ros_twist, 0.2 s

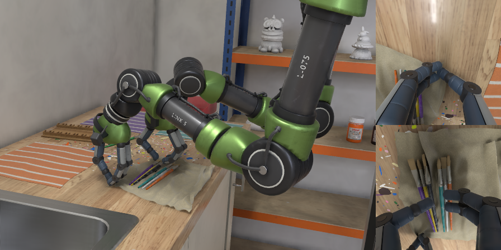R 452 -34 941, -2 0 -100, -99 12 2, 16, tips 0 -17 129, 12 16 131, -12 16 131. L 526 91 932, -2 0 -100, 100 -7 -2, 0, tips 0 6 146, 12 -2 148, -12 -4 148. Base. Camera 86 950 1330, 28 -92 -27, -95 -30 5

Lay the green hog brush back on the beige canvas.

right_twist: {linear: {x: 0.106, y: -0.133, z: 0.042}, angular: {x: 0.00, y: 0.00, z: -0.13}}
right_gripper: {position: 0.016}
right_thumb: {thumb_x: 0.000, thumb_y: 0.000, thumb_z: 0.000}
right_index: {index_x: 0.000, index_y: 0.000, index_z: 0.000}
right_middle: {middle_x: 0.000, middle_y: 0.000, middle_z: 0.000}
left_twist: {linear: {x: 0.000, y: 0.000, z: 0.000}, angular: {x: 0.00, y: 0.00, z: 0.00}}
left_gripper: {position: 0.000}
left_thumb: {thumb_x: 0.000, thumb_y: 0.000, thumb_z: 0.000}
left_index: {index_x: 0.000, index_y: 0.000, index_z: 0.000}
left_middle: {middle_x: 0.000, middle_y: 0.000, middle_z: 0.000}
cmd_vel: {linear: {x: 0.000, y: 0.000}, angular: {z: 0.00}}
